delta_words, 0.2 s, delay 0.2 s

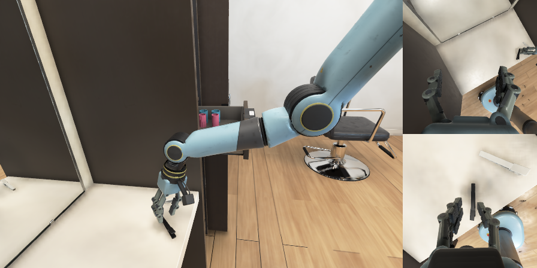R -132 473 476, -27 96 -3, 79 24 56, 33. L -295 125 35, -37 86 37, 65 -5 76, 104. Camera 1244, -2 41 91, 100 5 0

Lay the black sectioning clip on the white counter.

R right 38 up 64 near 6 tipaway 3 cw 1 tipleft 15 open 26 L right 1 tipaway 0
